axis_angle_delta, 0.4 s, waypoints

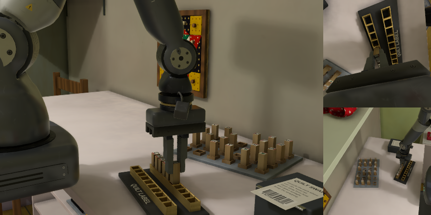R 352 -118 65, 0 0 -100, -98 19 0, 15. Base. Camera -77 -730 351, 53 82 -21, 84 -54 1

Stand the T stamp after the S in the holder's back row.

position: -0.1 0.1 -1.5; gripper: 0.0
base: 0.0 0.0 0.0
